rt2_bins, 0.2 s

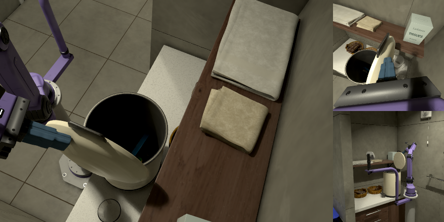R 376 -206 582, 79 24 -57, 44 -86 26, 0. Camera 580 -294 1039, -10 44 -89, 92 38 9

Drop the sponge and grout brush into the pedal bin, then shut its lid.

0 128 143 129 128 128 129 255
